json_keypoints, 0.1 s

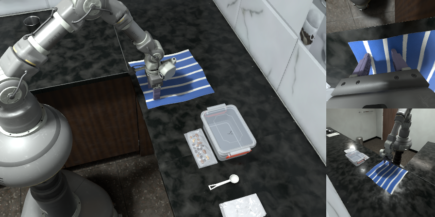R 473 -281 17, 0 0 -100, 67 74 0, 60. Camera -371 -772 1082, 56 30 -77, 48 -88 1
{"arm": {"points": [472.8, -281.4, 137.2, 445.9, -311.1, 17.3, 499.3, -251.7, 17.2]}}

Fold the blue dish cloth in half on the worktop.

{"arm": {"points": [476.3, -300.7, 168.2, 453.1, -326.9, 48.0, 500.6, -274.3, 48.3]}}
